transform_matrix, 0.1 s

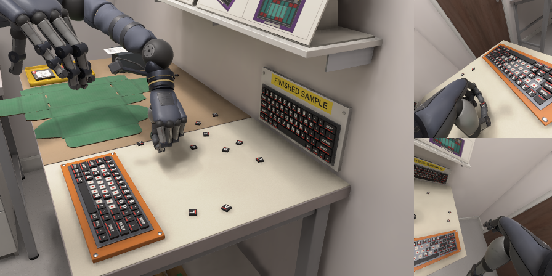R 516 35 313, 0 0 -100, 100 0 0, 96, tips 15 -12 123, 21 106 124, 4 106 125, -13 107 122, -28 104 102. L 531 316 38, -10 -9 -99, -66 75 0, 4, tips 18 -32 107, 19 -59 108, 7 -43 70, -10 -40 62, -21 -39 56. Base. Camera 891 -382 485, -29 83 -47, 95 32 0
right matrix: 0.000 1.000 0.000 0.516 1.000 0.000 0.000 0.035 0.000 0.000 -1.000 0.313; gripper: 0.096; thumb: 0.015 -0.012 0.123; index: 0.021 0.106 0.124; middle: 0.004 0.106 0.125; ring: -0.013 0.107 0.122; little: -0.028 0.104 0.102
left matrix: -0.744 -0.661 -0.100 0.531 -0.655 0.751 -0.089 0.316 0.134 -0.001 -0.991 0.038; gripper: 0.004; thumb: 0.018 -0.032 0.107; index: 0.019 -0.059 0.108; middle: 0.007 -0.043 0.070; ring: -0.010 -0.040 0.062; little: -0.021 -0.039 0.056
base: 0.000 0.000 0.000

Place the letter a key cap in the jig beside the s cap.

right matrix: -0.001 1.000 0.000 0.517 1.000 0.001 0.000 0.035 0.000 0.000 -1.000 0.313
left matrix: -0.934 -0.331 -0.135 0.502 -0.328 0.943 -0.047 0.290 0.143 0.001 -0.990 0.041; gripper: 0.000; thumb: 0.018 -0.035 0.105; index: 0.019 -0.054 0.106; middle: 0.007 -0.043 0.067; ring: -0.010 -0.040 0.059; little: -0.020 -0.040 0.054
